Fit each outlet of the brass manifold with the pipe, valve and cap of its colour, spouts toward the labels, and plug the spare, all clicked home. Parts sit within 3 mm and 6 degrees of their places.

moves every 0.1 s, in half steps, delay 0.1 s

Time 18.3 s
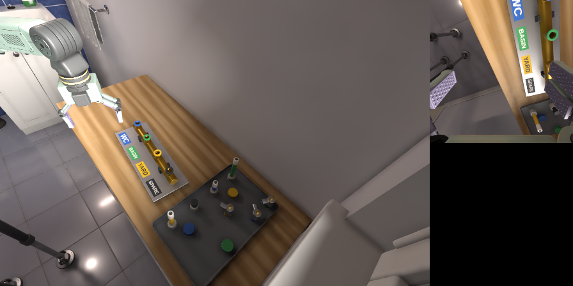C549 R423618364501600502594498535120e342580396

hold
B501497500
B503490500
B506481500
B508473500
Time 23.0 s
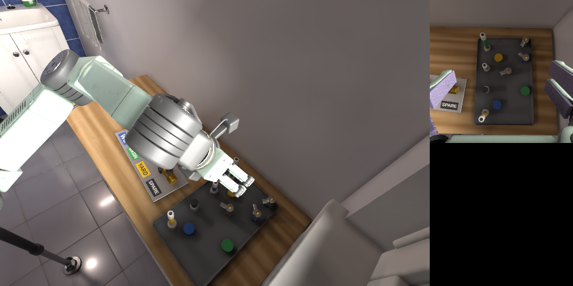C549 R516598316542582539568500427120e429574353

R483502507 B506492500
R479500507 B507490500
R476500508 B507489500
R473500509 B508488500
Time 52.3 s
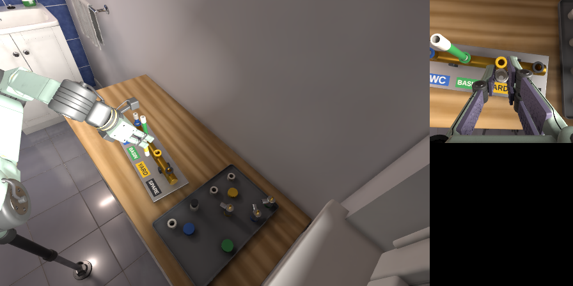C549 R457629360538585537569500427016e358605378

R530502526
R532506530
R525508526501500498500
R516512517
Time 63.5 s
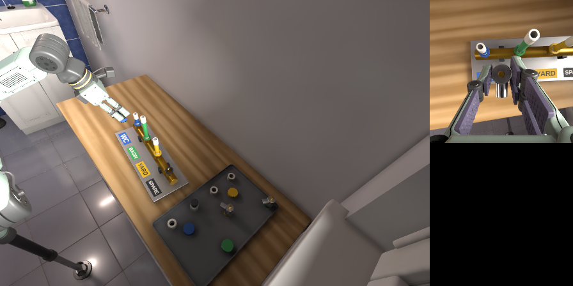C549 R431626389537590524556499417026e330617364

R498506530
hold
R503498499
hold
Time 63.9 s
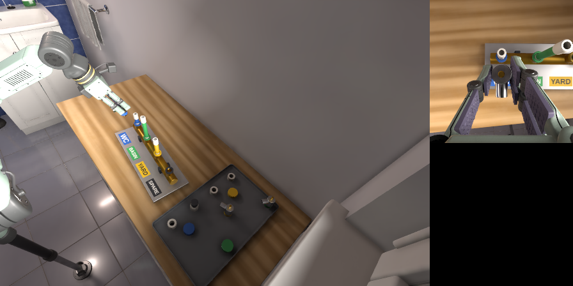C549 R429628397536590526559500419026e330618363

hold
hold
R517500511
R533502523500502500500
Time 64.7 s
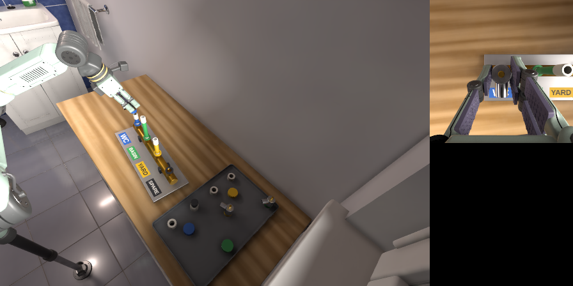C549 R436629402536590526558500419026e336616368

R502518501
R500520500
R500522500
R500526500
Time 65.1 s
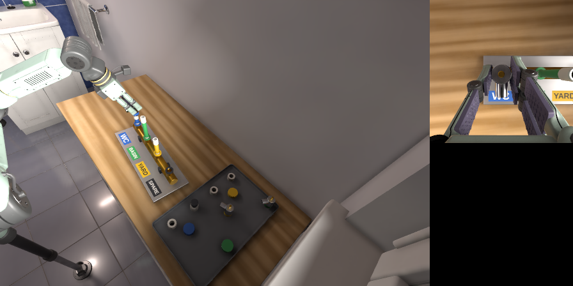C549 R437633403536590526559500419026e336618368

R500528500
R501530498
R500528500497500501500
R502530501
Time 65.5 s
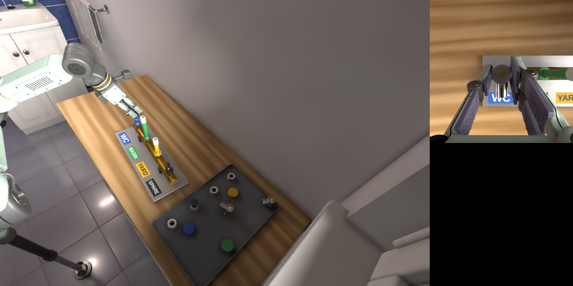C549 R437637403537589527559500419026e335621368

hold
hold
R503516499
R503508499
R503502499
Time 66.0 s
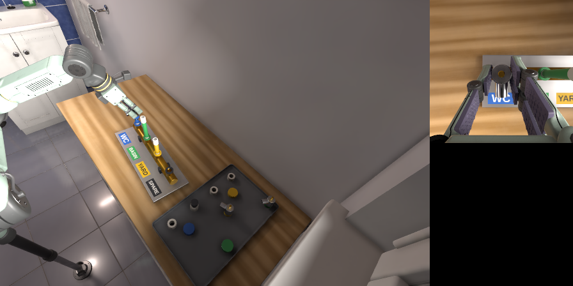C549 R437637403537589527559500419026e335621368

R500496500
hold
R501494498
hold
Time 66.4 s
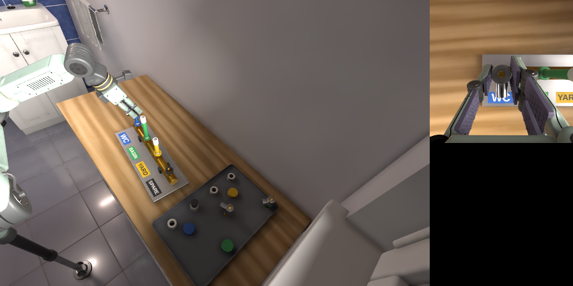C549 R437637403536590526559500419026e336621368

hold
R500496500501502498522
hold
hold
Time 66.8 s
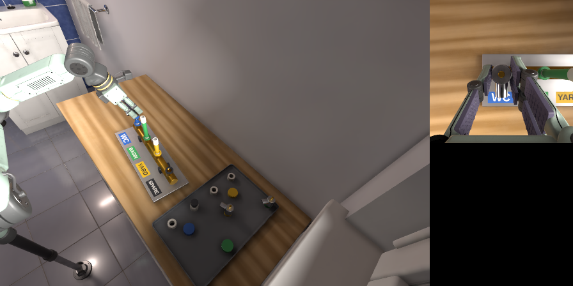C549 R437637403536590526558500419027e336621368

R500500500
hold
hold
hold
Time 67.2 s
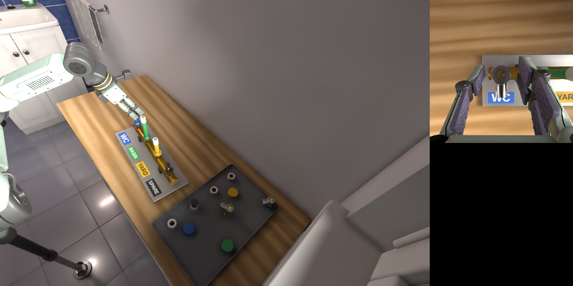C549 R437636403536590526558500418048e336621368

hold
R487480491
R474458480
R467438468
R473432460
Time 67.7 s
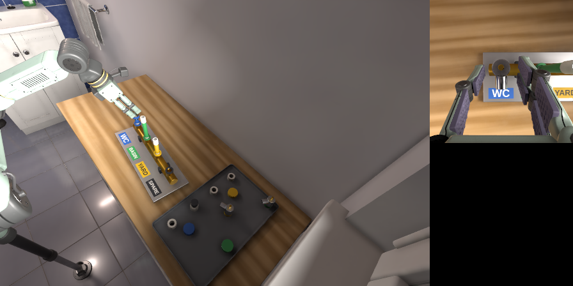C549 R435632401537589526558500419048e334619367

R504440444500504500500
R538456432500508500500
R569478429500510500500
R583494432500512500500
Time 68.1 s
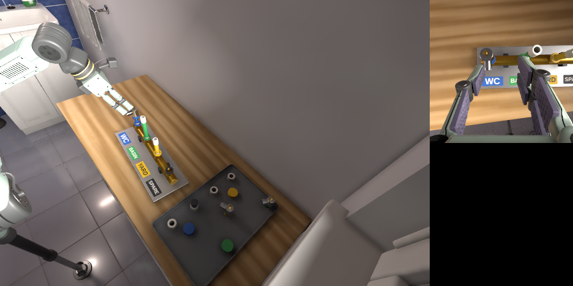C549 R435619389537589525556500417048e334610366

R589502435500512500500e570470539
R590502436498512499500
R589506437498512499500
R593508439501512498500
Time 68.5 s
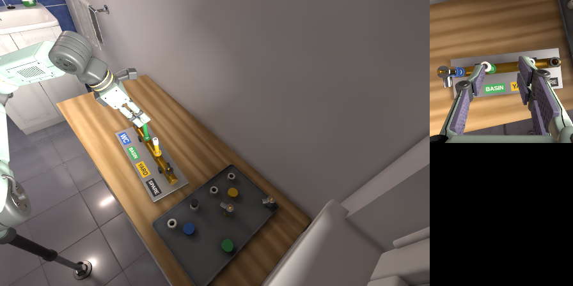C549 R454619375539589522549500413048e349603374

R593508444501510498500
R594510446499510497500
R598514448499512497500
R598516451501512498500
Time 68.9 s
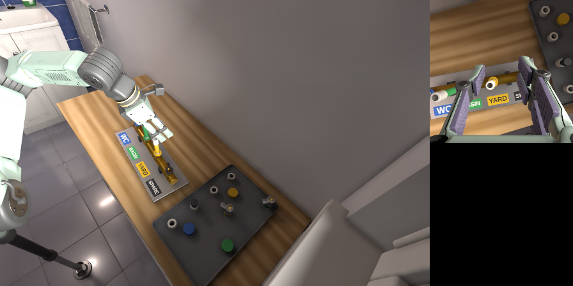C549 R474621362541589519542500409048e368595379

R598518455501512498500
R597520459499510497500
R600524461499510497500e600504501
R600526465501512498500
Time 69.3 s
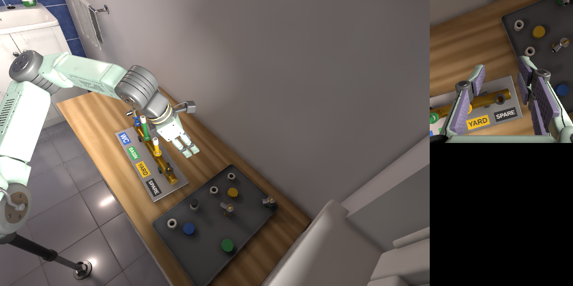C549 R493624353543589516535500406048e390591381

R602528466501512498500
R601528468501512498500
R602530471499510497500
R604532471499510497500
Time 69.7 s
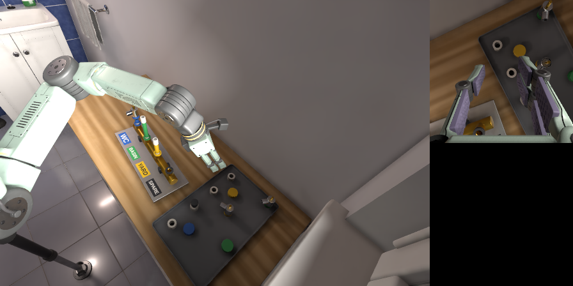C549 R517630344544589512526500403048e411592378

R603530473502512496500
R602530471502512496500
R599532471501510498500
R598532471499508497500
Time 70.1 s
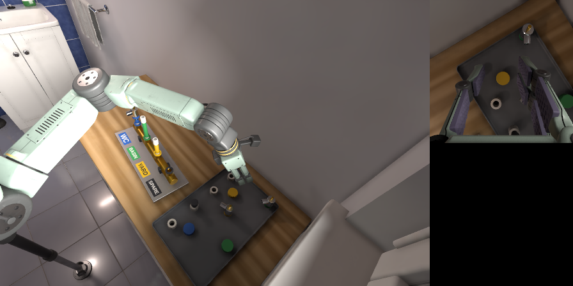C549 R539637337546589508518500402048e431596372

R591532470499506497500
R582532470501506498500
R567528473
R547522483
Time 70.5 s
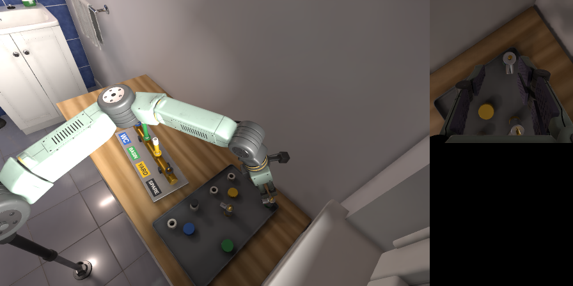C549 R559643330546589505512499401048e448601362

R523512494
R507506499
hold
hold
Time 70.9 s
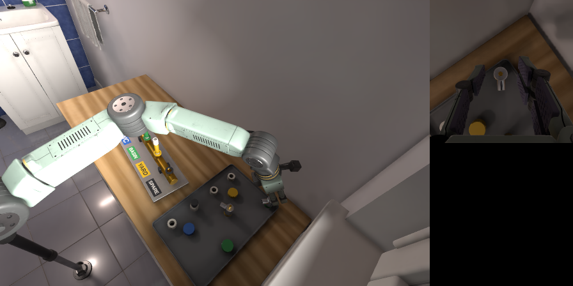C549 R565646327546588505512500401048e453603357

hold
hold
R502520501501496498500
R502542501501490498500
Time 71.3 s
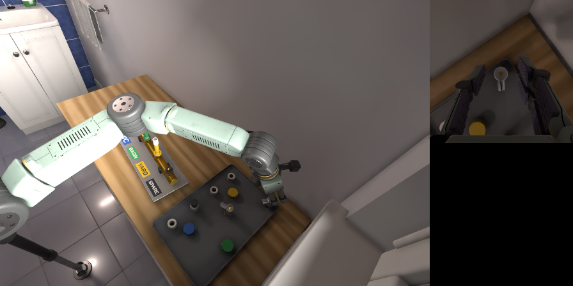C549 R565647328547588506512500401048e453603357

R502554501500492500500
R501554498500496500500
R500544500
R500530500
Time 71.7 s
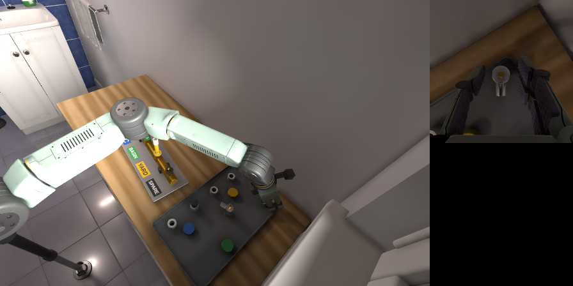C549 R565658327547588508517500401048e453607358

R500516500
hold
hold
R500500500500500500460
R500500500500500500460
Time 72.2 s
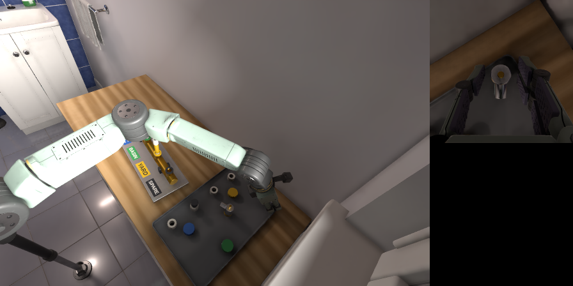C549 R565661328547588508517500401048e454609358

R500500500500500500460
R500500500500500500460
R500500500500500500464
hold
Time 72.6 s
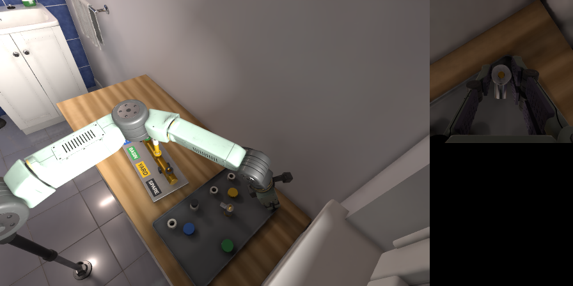C549 R565661328547588508517500402027e454609358

hold
hold
hold
hold
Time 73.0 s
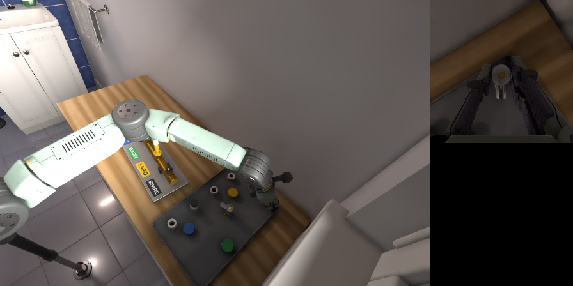C549 R565661328547588508517500402026e454609358

hold
hold
R500474500
R496450503499498502500
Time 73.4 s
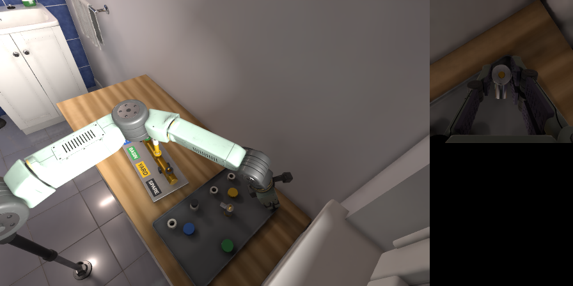C549 R565661328547588508517500402026e454609358

R477434511
R454432520500496500500
R432442529500492500500
R418452535500490500500
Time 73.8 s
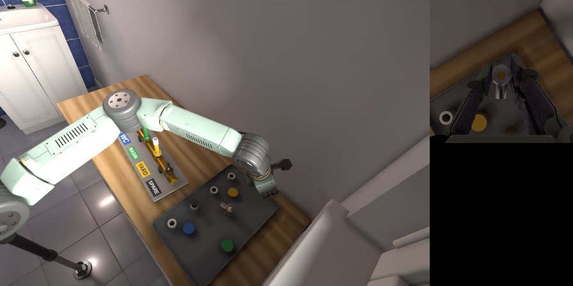C549 R559647331547588509520500402026e449602361

R410458538500490500500
R410460538499490502500e423480542
R407460538499490502500
R409462539499490502500
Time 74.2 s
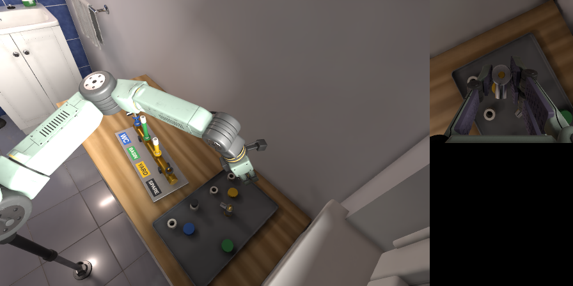C549 R539638338546588513527500404026e433596370

R409462539499490502500
R407464538499490502500
R406466540499488502500
R406470540501490503500
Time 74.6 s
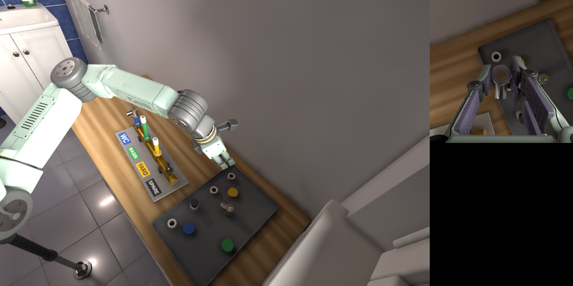C549 R519629347545588516534499406026e414592377

R406472540501490503500
R406474540500490500500
R403474541500490500500
R403476541499490502500
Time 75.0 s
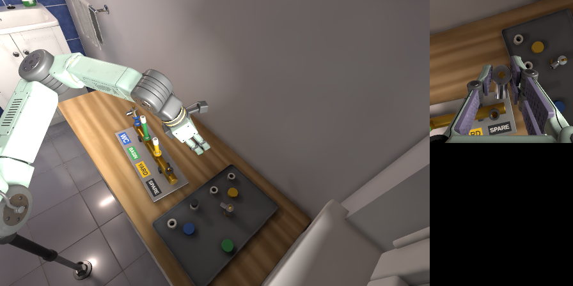C549 R499623355544588520541500409026e394590380

R403480541499488502500e407514498
R403482541499488502500
R403482541499490502500
R401482542500490500500
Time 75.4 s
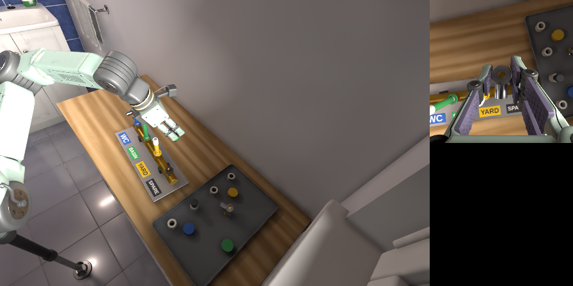C549 R478619364542588523548500412026e374592379

R403484541500490500500
R402486543499490502500
R403486541499490502500
R406488540500490500500
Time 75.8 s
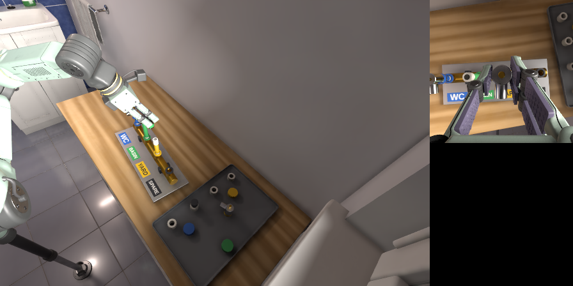C549 R457616373540588526554499416026e353597375

R427490530500492500500
R452494521499494502500
R477498511
hold
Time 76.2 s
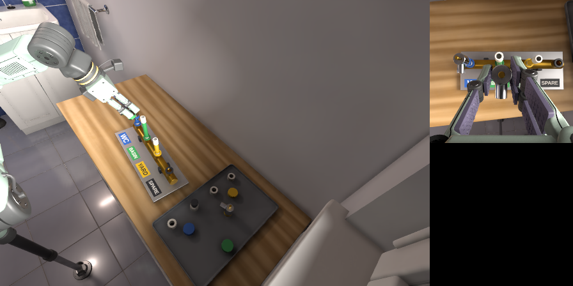C549 R443614379539588528559500419026e340602369

hold
R500498500
R501498503
R516500513501498498500
R531502522503496499500
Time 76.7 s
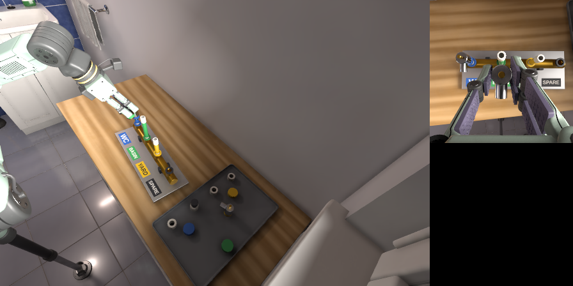C549 R443614379539588528559500419026e340603368

R535506524
R530508521
R520510514
R509514504
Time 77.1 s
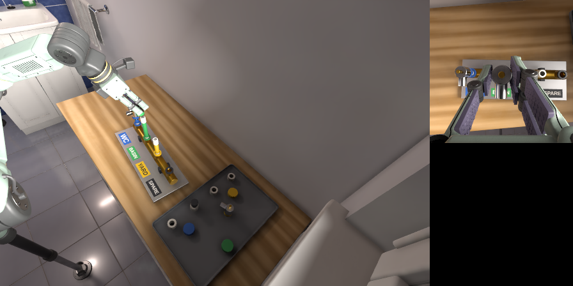C549 R449615384538588529560500420026e345601371

R502516501
R500518500
R500522500
R500526500e498520504
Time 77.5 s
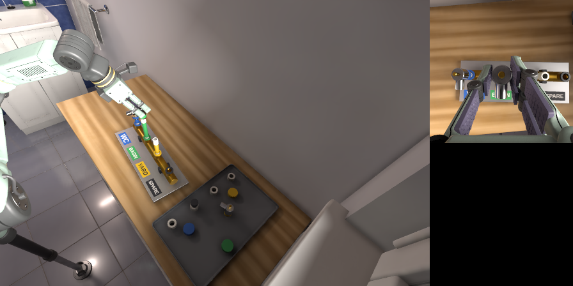C549 R451619385538588529560500420026e345602372

R500526500
R500530500497500501500
R500526500
R502530501498500504500
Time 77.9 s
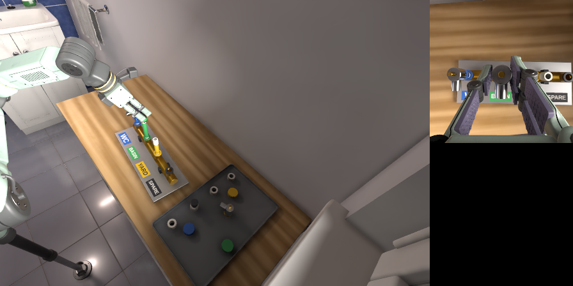C549 R451622385539587529560500420026e344606372

hold
hold
hold
R500514500
R500508500
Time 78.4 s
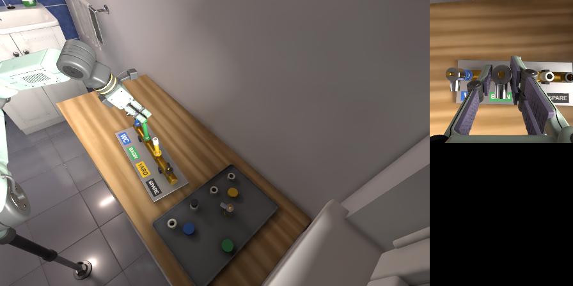C549 R451623385539587530560500420026e344606372

R499500502
R500494500499500502500
hold
R500494500
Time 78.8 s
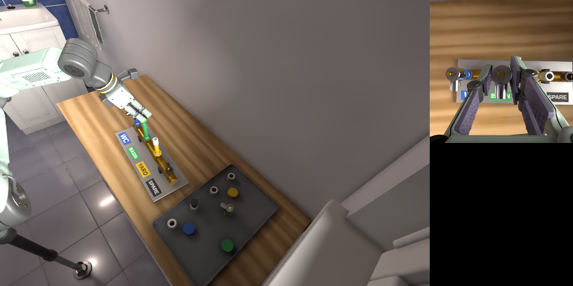C549 R451623385538588529560500420026e344606372

hold
hold
R500494500500500500522
hold
hold
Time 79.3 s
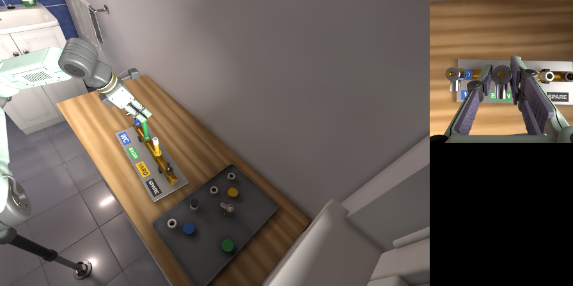C549 R451623385538588529560500420026e345606372

hold
hold
hold
hold
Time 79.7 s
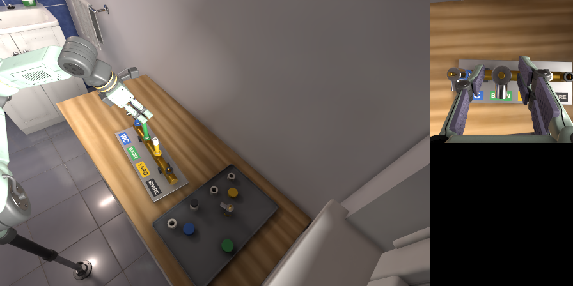C549 R451622385538588529560500420048e345605372

hold
R482490487
R465478471
R462474450501506498500
R476480432501514498500
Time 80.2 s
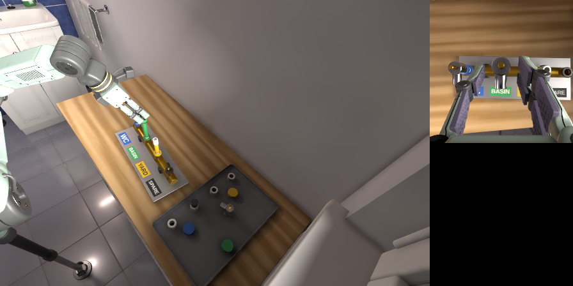C549 R447620382538588529560500420048e342605370

R513500424500524500500
R549518424500530500500
R568528422500534500500
R571530421498536499500
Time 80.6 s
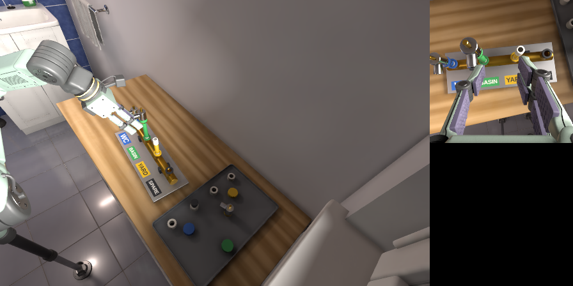C549 R449620366543587524547501412048e343605371

R572530427499536497500
R579530432499538497500
R581528437499536497500
R584528444499536497500e592514530
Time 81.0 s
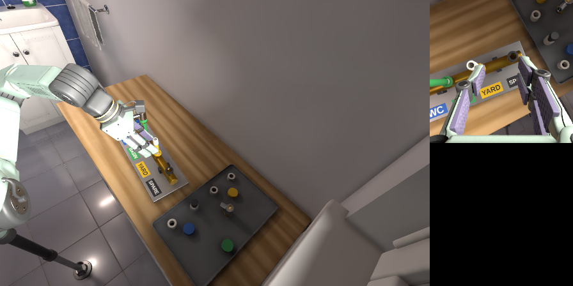C549 R465626350548587511522500402048e358605378

R589528448500536496500e597520526
R592528454500536496500
R594526460499536497500
R597524463499534497500
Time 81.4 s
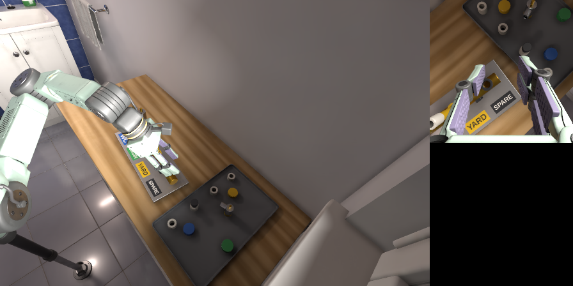C549 R484632339551586498495500400048e379608384

R598526464499536497500
R599526467500534496500
R594526469500530496500
R591528465500528496500
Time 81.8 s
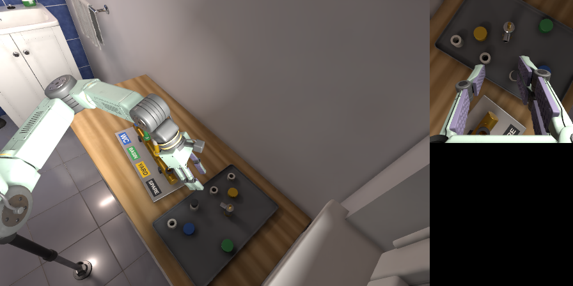C549 R502637332549586485472499404048e400612385

R583530463499522497500
R579530463501516498500
R559524471501508498500
R543518477501504498500
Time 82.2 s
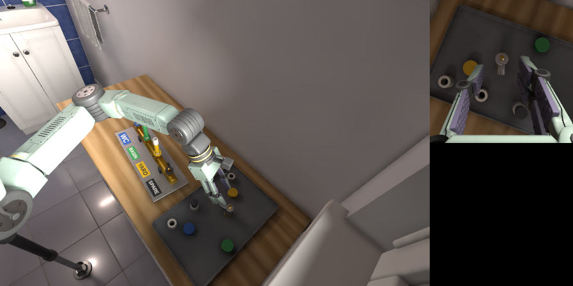C549 R523644323546585475453500412048e418615381

R522510491
hold
hold
R500500500
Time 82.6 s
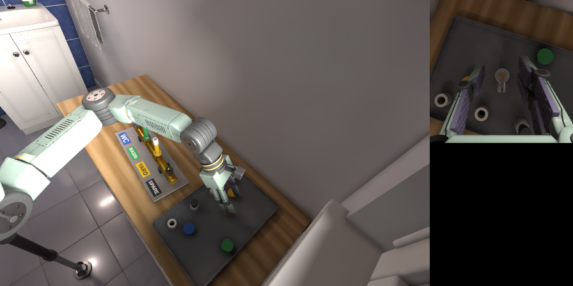C549 R529647320546585475451500413048e424616379

R501504498
R501520498498502499500
R499538497
R499552497
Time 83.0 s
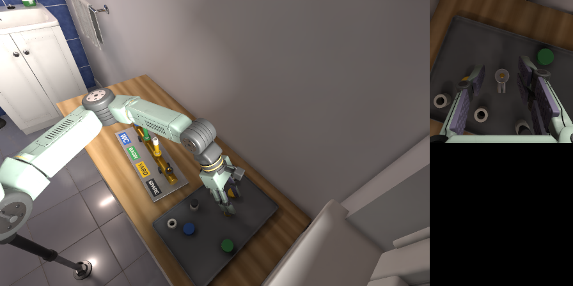C549 R529648320546585474451500413048e424617379

R501554498
R500544500
R499536502
R501528503
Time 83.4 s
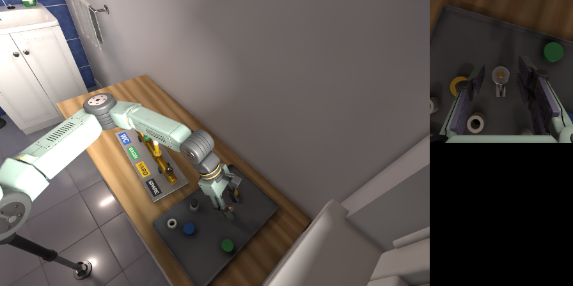C549 R529657319547584474451501413048e423622380

hold
hold
R501514503496502503460
R501512503496502503460
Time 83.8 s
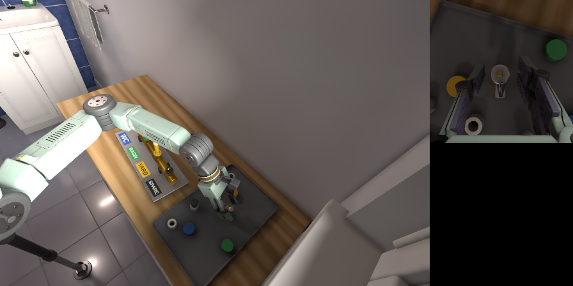C549 R529659319547584475451501413048e423623380

R503514504499500502460
R504514502499498502460
R502512501
hold
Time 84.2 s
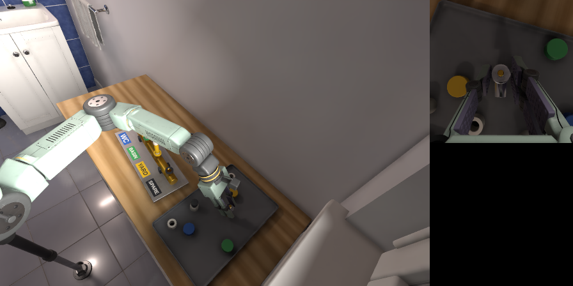C549 R529660319547585475451502413027e423623380

hold
hold
hold
hold
